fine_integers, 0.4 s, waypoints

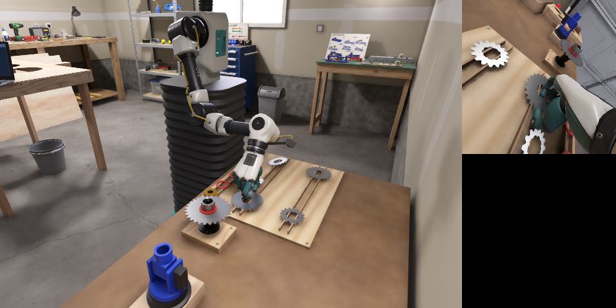R 473 -456 796, 0 0 -100, 3 -100 0, 16, tips 17 26 106, 17 69 107, 6 45 63, -10 43 56, -22 42 51. Base. Camera 786 -1106 1300, -46 77 -44, 86 51 0
47281,-45557,79566,-31369,-434,-39,1619,1683,2573,10629,1744,6881,10691,612,4502,6322,-1027,4258,5620,-2184,4190,5127,0,0,0

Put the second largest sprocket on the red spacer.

47324,-45556,81027,-31369,-441,-26,97,1783,3320,10374,1845,6133,10491,614,4504,6312,-1040,4283,5590,-2143,4189,5124,0,1,-2
